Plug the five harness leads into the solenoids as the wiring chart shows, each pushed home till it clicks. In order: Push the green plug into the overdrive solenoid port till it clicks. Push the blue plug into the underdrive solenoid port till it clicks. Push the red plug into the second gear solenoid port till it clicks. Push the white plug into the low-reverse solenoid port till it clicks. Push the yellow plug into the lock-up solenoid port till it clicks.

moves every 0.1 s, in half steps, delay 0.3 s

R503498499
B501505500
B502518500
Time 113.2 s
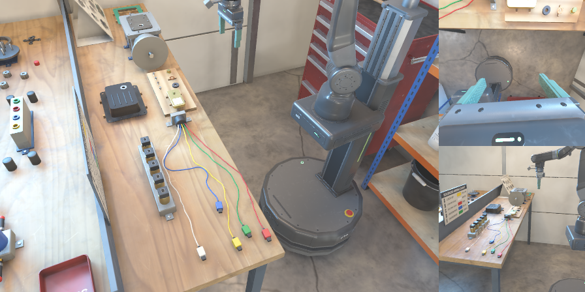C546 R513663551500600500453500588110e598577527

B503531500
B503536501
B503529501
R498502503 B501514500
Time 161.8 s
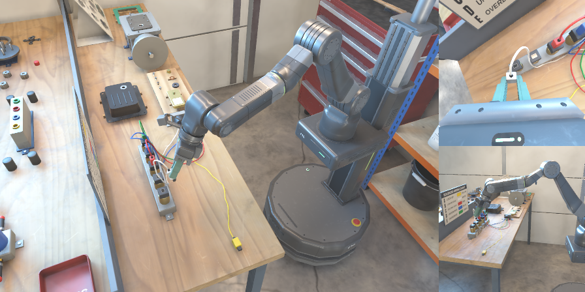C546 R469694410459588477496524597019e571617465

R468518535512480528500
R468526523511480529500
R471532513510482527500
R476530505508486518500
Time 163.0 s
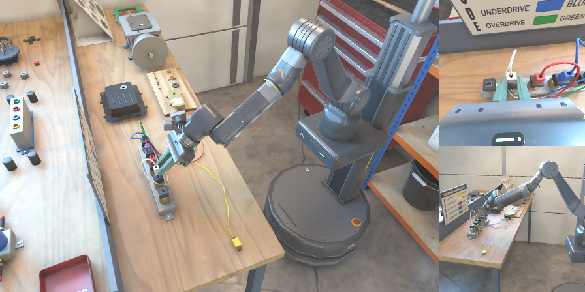C546 R456704421434570474463500593019e568617469

R502506501
R501508503
R501510503
R502512501
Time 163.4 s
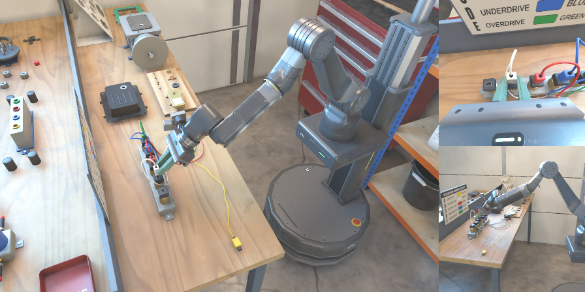C546 R456705421434570474463500593019e568617469

R502514501
R502520501
R502524501
R502528501
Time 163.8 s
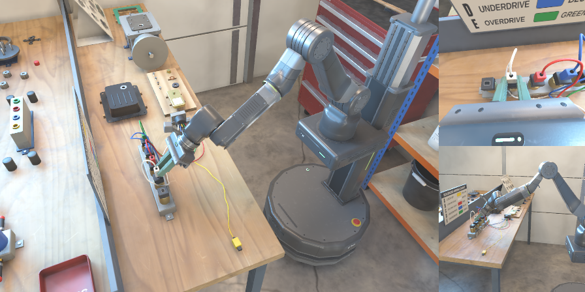C546 R456706421434570473463500593019e567618469

R500532500
R499532502
hold
R499516502
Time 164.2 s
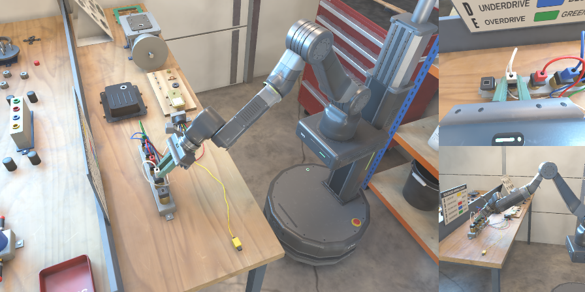C546 R456707421433569473462500593019e566619469

R502504501
R502502501
hold
R502500501
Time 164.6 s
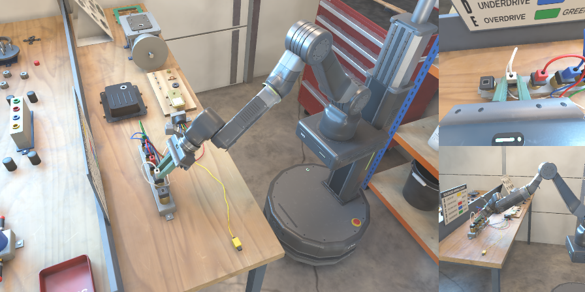C546 R456709421433569473462500593019e566619469

hold
R502500501501500498513
hold
R502500501500500500500
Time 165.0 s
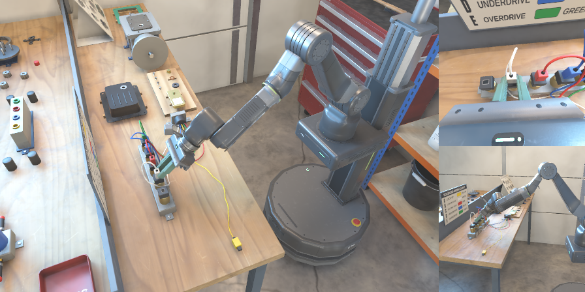C546 R456709421434570473463500593019e566619468

R502500501
hold
hold
R517482507
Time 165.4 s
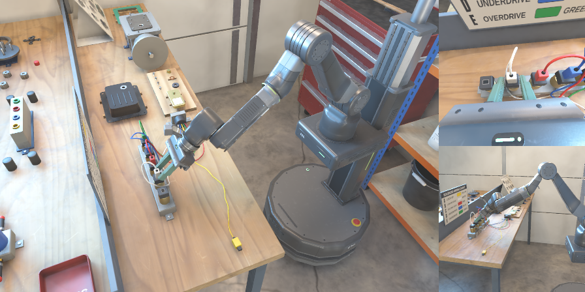C546 R456709421434570473463500593032e566619468

R531466514499502497500
R540460511495508488500
R542468504491516479500
R543476493488520472500
R547484486489522471500
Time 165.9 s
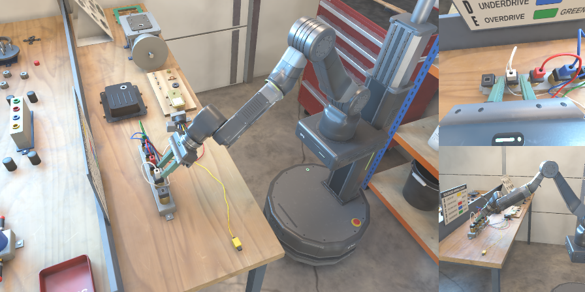C546 R459705422435571474463500593032e569616470

R547490479489522471500
R546494473489522471500
R544500472489522468500
R544502472488520470500
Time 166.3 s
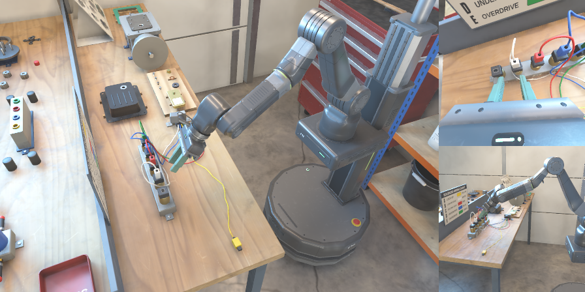C546 R469700421445580476478513597032e575611471

R542502471489520471500
R541502469489522471500
R541504469488522470500
R540504470488520470500
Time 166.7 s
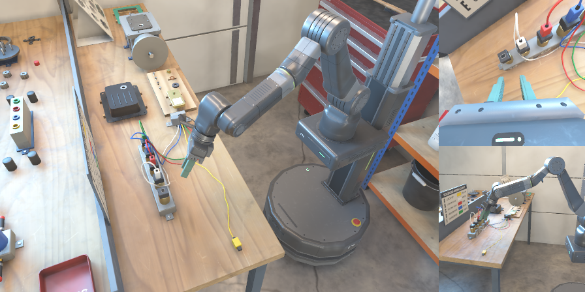C546 R478700415461589477498525597032e576611469

R540502470489520471500
R541504469489522471500
R541506469488522470500
R540506470487522471500
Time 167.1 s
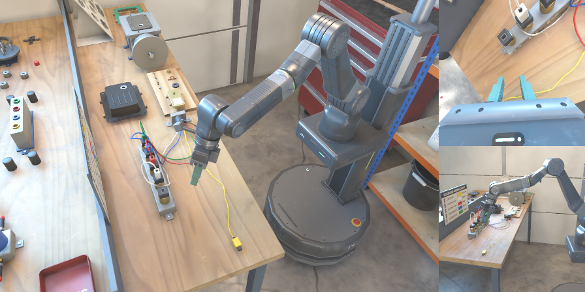C546 R487701408478594474520531593032e576613467

R539506469487522471500
R540508468488520470500
R539510469489520471500
R537512468489522471500
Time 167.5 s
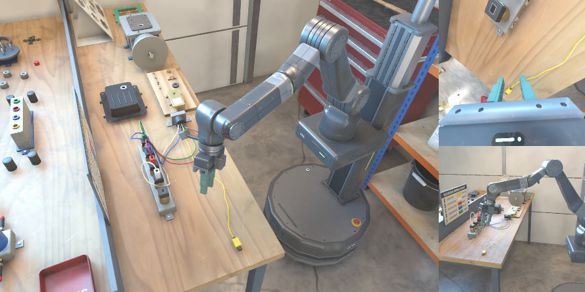C546 R496702401494594468543532585032e575615465

R537514468488522470500
R534520469487520471500
R531524470487520471500
R529526470488522470500
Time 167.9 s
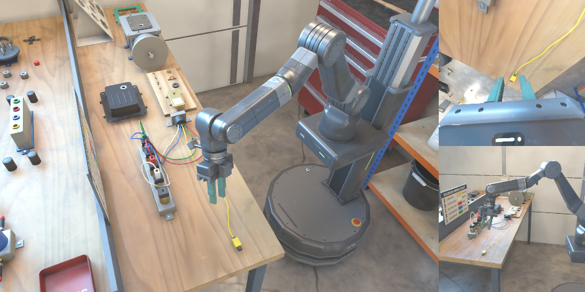C546 R504705393509591460562527573032e573617463

R523530472489522471500
R518536473489522471500
R514538476488520472500
R513538478487518474500
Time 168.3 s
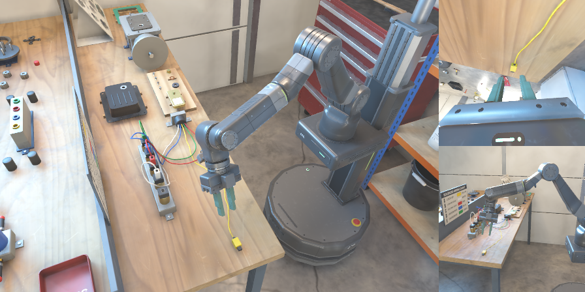C546 R511710386521583449578517560032e570620461

R513532482492514482500
R511526485496508491500
R507512492498502496500
R503504499
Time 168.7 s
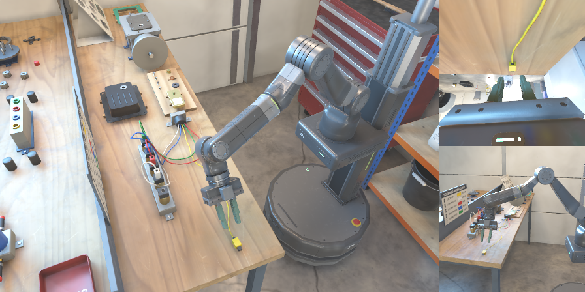C546 R514719380529573438589503546032e565626459

hold
hold
R506506494
R508514486
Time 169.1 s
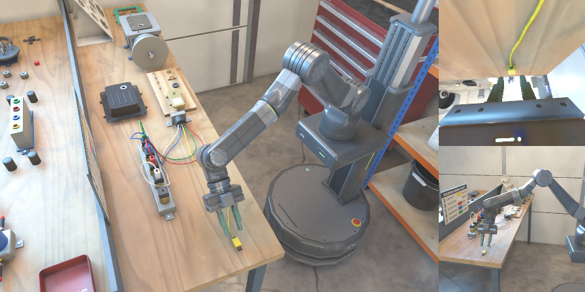C546 R516723378530571436590500543032e564628457

R510522483
R510524483
R508522486
R505516491
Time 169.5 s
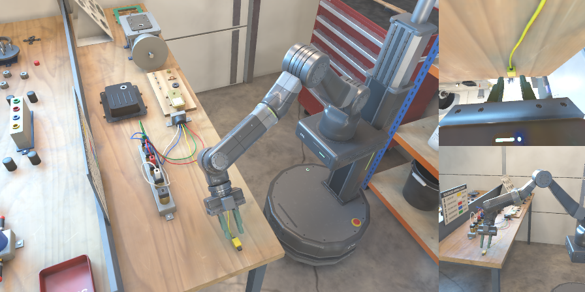C546 R517725376530571436590500543032e564629456

hold
R502500501
R501498503500502500468
hold
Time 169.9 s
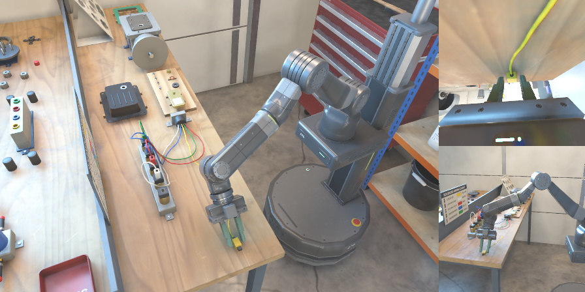C546 R518730373530571436590500543032e563632453

R502498501
hold
hold
hold
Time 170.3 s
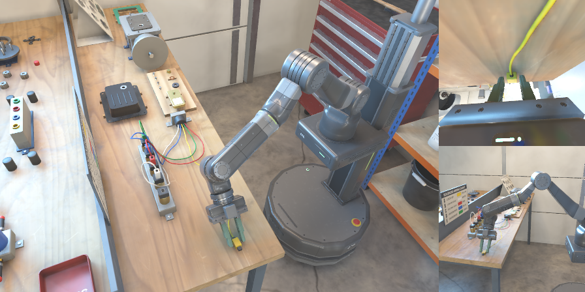C546 R518730373530571436591500542020e563632453

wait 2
R498482508501496503500
R495464513502494508500
R493452517506488517500
R493448517509482524500
R491444516510480527500
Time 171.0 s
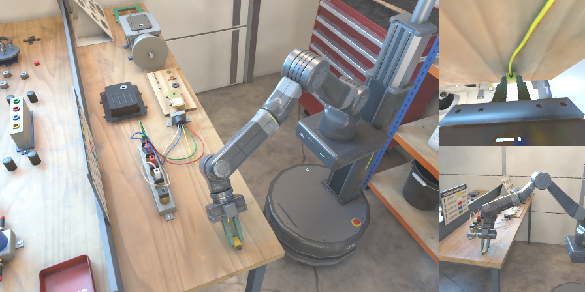C546 R517727373530572437590501544019e564632453

R490444517512480528500
R486444520513480529500
R482448522512478530500
R477454524511478529500
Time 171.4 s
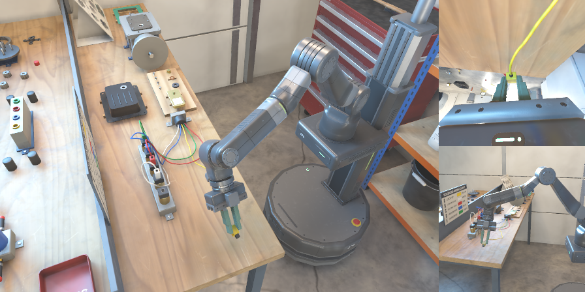C546 R515716377524580445582513556019e569625456

R472456525511480529500
R468462528512480528500
R465466528512478528500
R461472528511478529500
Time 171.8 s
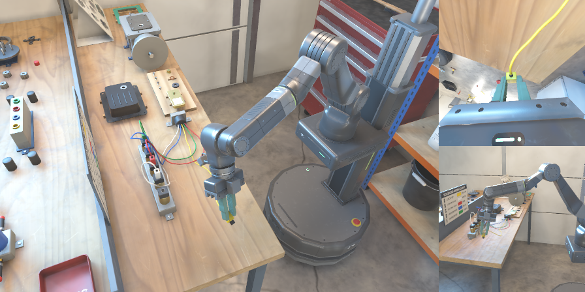C546 R511705381513589456568524569019e574620458

R461478528511480529500
R461482528511480529500
R461484528511478529500
R458486529512478530500
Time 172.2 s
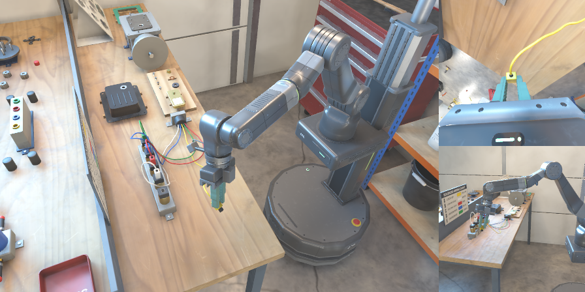C546 R502699387499594465549531582019e576617459

R458488529512480530500
R458490529511480529500
R458492529511480529500
R458494529511480529500
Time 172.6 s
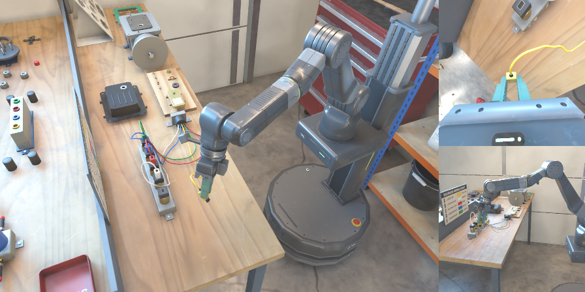C546 R493696393484595472528531591019e577616460

R459494527511478529500
R459496527511478529500
R458498524511480529500
R458502524511480529500
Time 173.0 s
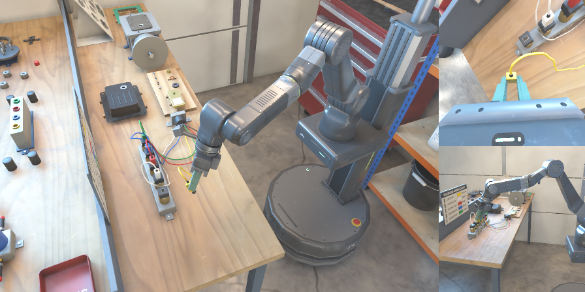C546 R484694399467591476506528596019e577615462

R458506524511480529500
R457512522511480529500
R459518518511478529500
R463526511511480529500
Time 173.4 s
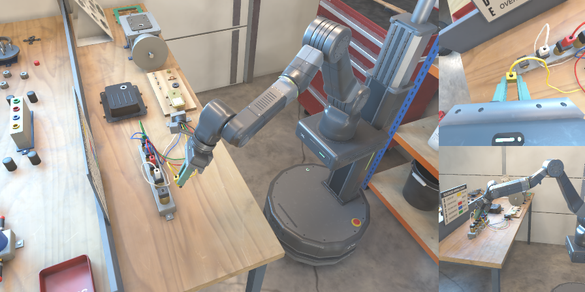C546 R474695404452584477485518597019e577614464

R468530507510482527500
R476530502508486518500
R483522502503492511500
R492512502
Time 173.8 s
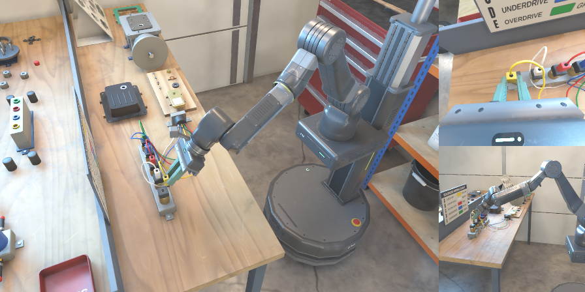C546 R465700407438574475468505595019e574616464

hold
hold
hold
R501502503
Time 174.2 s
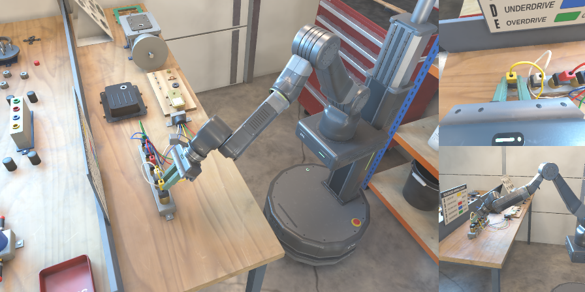C546 R462704407434571473462500593019e570619463

R500504504
R501508503
R501510503
R502512501
R502514501
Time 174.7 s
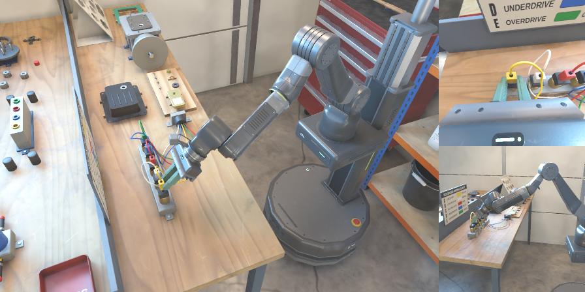C546 R462705407434571473463500593019e570619463

R502518501
R501522503
R501526503
R501530503
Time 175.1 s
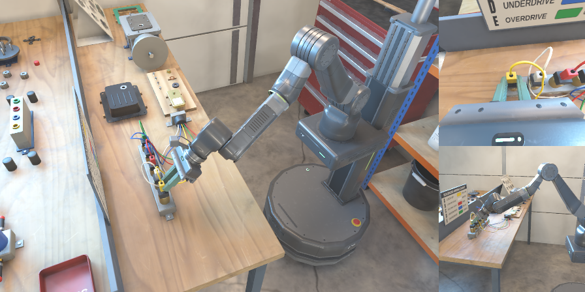C546 R462707407434570473463500593019e569620463

R501524503
R501522503
R501512503
R501502503
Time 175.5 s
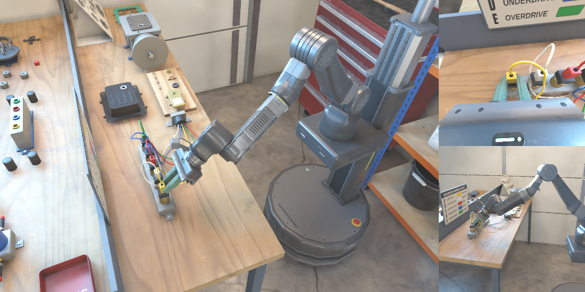C546 R462709407433569473462500593019e568621462

hold
R502500501
hold
hold
